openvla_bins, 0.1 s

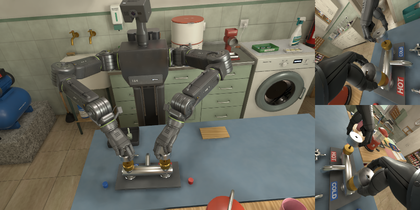R -123 188 757, 6 82 57, 71 37 -60, 49, tips 13 8 104, 20 69 105, 5 69 105, -8 36 47, -18 35 43. L 26 178 754, 6 82 57, 69 -45 57, 49, tips 13 -8 104, 20 -69 105, 5 -69 105, -9 -36 47, -18 -35 43. Base. Camera 735, -6 -82 -57

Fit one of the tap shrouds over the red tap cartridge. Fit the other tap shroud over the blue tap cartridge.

129 131 130 128 128 128 107 128 128 128 128 128 128 128 128 128 128 128 128 128 128 128 128 131 130 128 128 128 106 128 128 128 128 128 128 128 128 128 128 128 128 128 128 128 128 128 128
